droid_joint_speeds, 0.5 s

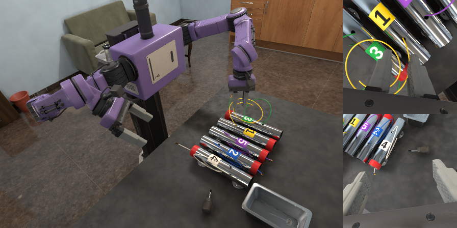R joints 100 111 109 124 93 86 -44, 411 -393 308, 58 40 -70, 57 -82 0, 94. L joints 107 21 80 87 77 94 -20, 525 8 172, 7 -12 -99, -83 -55 1, 26. Torso joints 696. Base. Camera 801 -639 737, -55 52 -65, 76 64 -13

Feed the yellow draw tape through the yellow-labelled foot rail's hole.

[0.00, 0.00, 0.00, 0.00, 0.00, 0.00, 0.00, 0.00, 0.01, 0.23, 0.06, 0.16, 0.13, -0.04, -0.61, 0.00, 0.000, 0.000, 0.000, 0.000]
